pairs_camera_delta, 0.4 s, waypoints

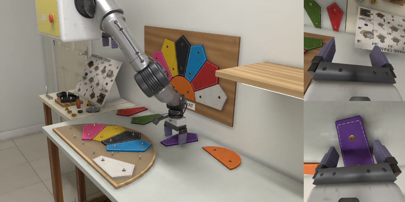R 108 167 1482, 0 95 31, -55 -26 80, 94. L -240 -323 1846, 0 95 31, -59 -25 77, 94. Base. Camera 639, 0 -95 -31

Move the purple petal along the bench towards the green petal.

R: position x=+0 y=+9 z=+3 rotation rx=+0.0 ry=-0.5 rz=-0.2 grip=-22 | L: position x=+0 y=+0 z=-1 | base forward=+0 left=-1 turn_left=+0.0
